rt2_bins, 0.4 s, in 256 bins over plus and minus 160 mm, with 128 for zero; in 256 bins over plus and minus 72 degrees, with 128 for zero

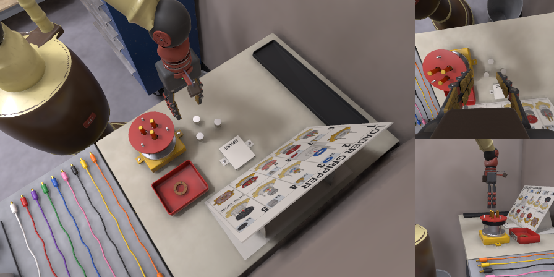R 592 115 165, 0 -1 -100, 53 85 -1, 62. Base. Camera 851 -189 784, -23 35 -91, 89 45 -5

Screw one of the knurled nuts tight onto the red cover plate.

0 170 160 84 128 127 149 193 128 128 128
